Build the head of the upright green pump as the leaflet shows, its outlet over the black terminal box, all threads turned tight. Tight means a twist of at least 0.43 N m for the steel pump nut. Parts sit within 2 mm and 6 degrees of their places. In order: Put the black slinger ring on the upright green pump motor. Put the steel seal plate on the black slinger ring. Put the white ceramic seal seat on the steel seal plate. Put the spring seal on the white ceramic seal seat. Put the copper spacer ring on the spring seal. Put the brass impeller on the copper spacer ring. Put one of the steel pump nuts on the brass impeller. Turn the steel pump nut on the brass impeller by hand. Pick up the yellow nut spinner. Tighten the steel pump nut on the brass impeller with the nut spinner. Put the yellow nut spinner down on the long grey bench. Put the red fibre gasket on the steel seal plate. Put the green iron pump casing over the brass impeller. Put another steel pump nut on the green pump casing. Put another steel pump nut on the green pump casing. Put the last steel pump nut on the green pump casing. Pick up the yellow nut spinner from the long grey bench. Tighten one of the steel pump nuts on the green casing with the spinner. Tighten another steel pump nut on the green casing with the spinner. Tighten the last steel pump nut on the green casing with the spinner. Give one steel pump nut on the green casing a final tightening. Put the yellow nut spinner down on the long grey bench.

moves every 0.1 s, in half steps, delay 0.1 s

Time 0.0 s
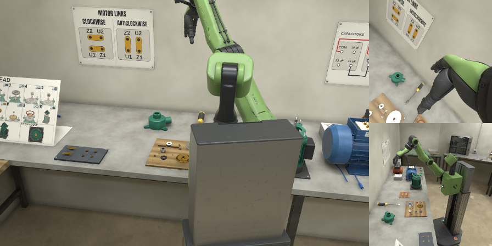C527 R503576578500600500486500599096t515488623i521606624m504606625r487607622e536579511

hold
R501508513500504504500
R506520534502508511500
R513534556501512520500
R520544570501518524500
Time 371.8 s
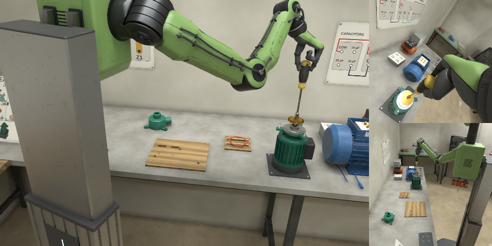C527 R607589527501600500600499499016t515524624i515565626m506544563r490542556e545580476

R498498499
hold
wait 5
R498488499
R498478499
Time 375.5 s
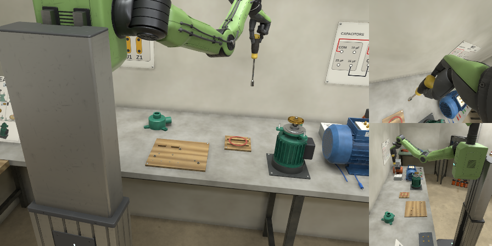C527 R573581597500600500579500561016t515524624i515565626m507545563r490543555e526568523

R506498496
hold
hold
hold
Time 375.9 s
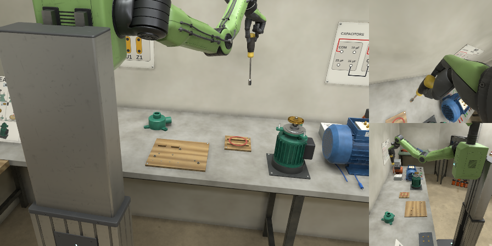C527 R571581599500600500578500563016t515524624i515565626m507545563r490543555e525567525

hold
R498500499500500500500
R501508498e500508500
R501520498e500522500
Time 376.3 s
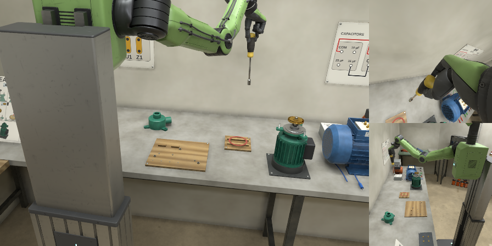C527 R571581600500600500578500563016t515524624i515565626m507545563r490543555e525568525

R500534500e500534500
R500544500e500542500
R500554500e499550497
R498554499e499552497
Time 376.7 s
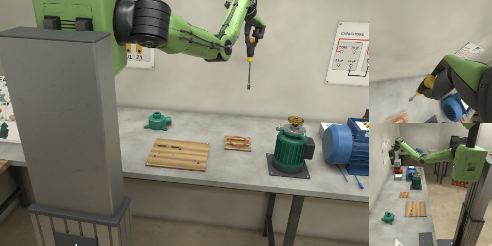C527 R571587600500600500578500563016t515524624i515565626m507545563r490543555e525574525

R498548499e500548500
R498544499e500546500
R500546500e500546500
R500546500e500546500
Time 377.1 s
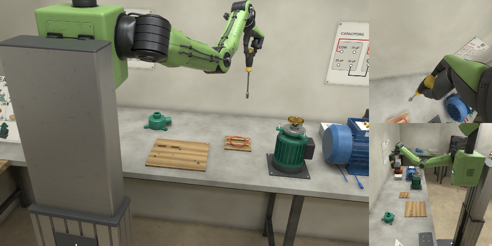C527 R571600600500600500578500563016t515524624i515565626m507545563r490543555e525587525

R501546498e500546500
R499544497e500546500
R499542497e500546500
R498544499e500544500
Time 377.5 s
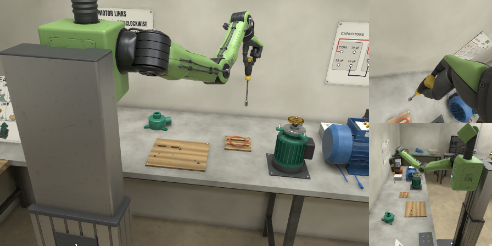C527 R571608599500600500578500563016t515524624i515565626m507545563r490543555e525595525

R500542500e500542500
R500532500t500515497i503484495e501536503
R500516500e502524501
hold
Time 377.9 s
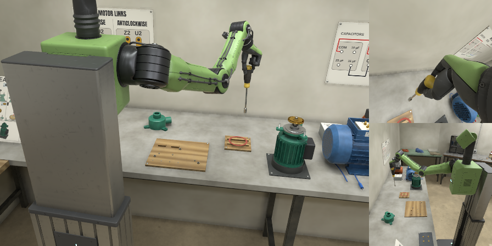C527 R571617600500600500578500563016t515524624i515565626m507545563r490543555e525603525

hold
hold
hold
hold
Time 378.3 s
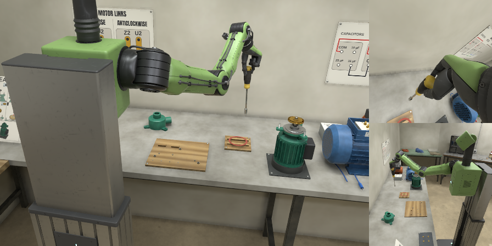C527 R571617599500600500578500563017t514523624i516565626m507545563r490543555e525604525

R488512519500494500500
R479526537500488500500
R475546544500486500500t503516496
R478560536500488500500
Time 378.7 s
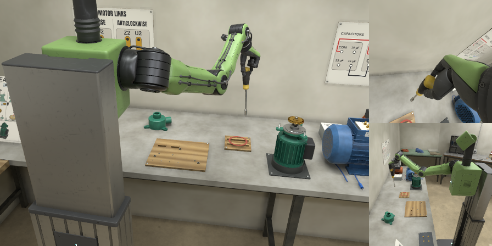C527 R570620603500600500575500566017t514523624i516565626m507545563r490543555e524604527

R486564520
R495554507
R500530500
hold
